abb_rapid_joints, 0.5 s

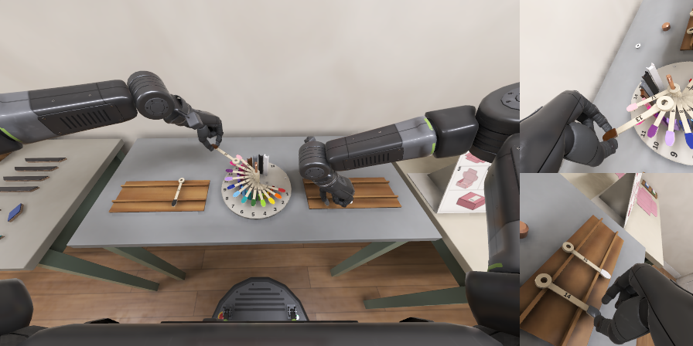R joints 106 32 -124 116 83 -98 171, 382 -230 899, 0 0 -100, 1 -100 0, 9, tips 15 30 124, 15 64 125, 7 43 74, -10 40 66, -21 39 59. L joints 108 49 -104 106 86 -51 23, 503 145 1022, -1 1 -100, -79 62 1, 2, tips 15 -36 124, 15 -61 125, 6 -44 67, -9 -40 59, -20 -38 55. Torso joints 304. Base. Head 0 49. Camera 86 1 1390, 64 0 -77, 0 -100 0
T_ROB_R: MoveAbsJ [105.5,32.5,-123.9,115.9,82.9,-97.6,170.6], vmax, fine, tool0;
T_ROB_R: g_MoveTo 8.5;
T_ROB_R: Set_thumb [14.6,30.0,124.1];
T_ROB_R: Set_index [15.1,64.0,125.3];
T_ROB_R: Set_middle [6.7,43.1,74.2];
T_ROB_R: Set_ring [-9.5,40.1,66.1];
T_ROB_R: Set_little [-21.0,39.0,59.3];
T_ROB_L: MoveAbsJ [107.8,48.7,-104.4,106.0,85.6,-50.7,23.0], vmax, fine, tool0;
T_ROB_L: g_MoveTo 2.0;
T_ROB_L: Set_thumb [15.3,-35.7,124.1];
T_ROB_L: Set_index [15.5,-61.1,125.2];
T_ROB_L: Set_middle [6.0,-44.4,66.6];
T_ROB_L: Set_ring [-9.4,-39.9,58.8];
T_ROB_L: Set_little [-20.3,-38.0,54.8];
Set_torso [304.2];
Set_base [0.0,0.0,0.0];
Set_head [-0.2,48.6];

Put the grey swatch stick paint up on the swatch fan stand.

T_ROB_R: MoveAbsJ [105.2,32.3,-123.9,115.8,82.8,-97.5,170.8], vmax, fine, tool0;
T_ROB_R: g_MoveTo 8.6;
T_ROB_R: Set_thumb [14.7,30.4,124.0];
T_ROB_R: Set_index [14.9,63.7,125.2];
T_ROB_R: Set_middle [6.7,43.2,74.3];
T_ROB_R: Set_little [-20.9,39.1,59.3];
T_ROB_L: MoveAbsJ [98.9,31.3,-96.2,82.8,106.6,-52.4,-17.3], vmax, fine, tool0;
T_ROB_L: g_MoveTo 0.0;
T_ROB_L: Set_thumb [16.2,-46.3,120.7];
T_ROB_L: Set_index [17.2,-49.3,121.3];
T_ROB_L: Set_middle [5.9,-44.4,66.4];
T_ROB_L: Set_ring [-9.6,-40.1,59.1];
T_ROB_L: Set_little [-20.1,-38.6,54.6];
Set_torso [306.1];
Set_base [0.0,-0.1,0.0];
Set_head [-0.1,48.5];
